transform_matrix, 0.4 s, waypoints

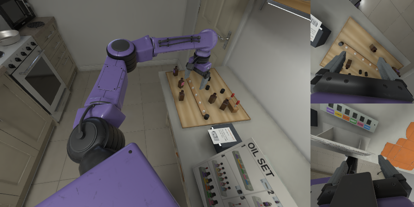R 310 -280 1242, 0 0 -100, 0 -100 0, 94. L 580 365 1083, 0 0 -100, 0 100 0, 94. Base. Head 53 50. Camera 97 61 1537, 39 51 -77, 80 -60 0
right matrix: 1.000 0.000 0.000 0.310 0.000 -1.000 0.000 -0.280 0.000 0.000 -1.000 1.242; gripper: 0.094
left matrix: -1.000 0.000 0.000 0.580 0.000 1.000 0.002 0.365 0.000 0.002 -1.000 1.083; gripper: 0.094
base: 0.000 0.000 0.000
head: 0.924 0.871

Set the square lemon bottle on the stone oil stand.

right matrix: 1.000 0.000 0.000 0.310 0.000 -1.000 0.001 -0.280 0.000 -0.001 -1.000 1.242
left matrix: -0.957 0.290 0.001 0.585 0.290 0.957 0.002 0.386 0.000 0.002 -1.000 1.082
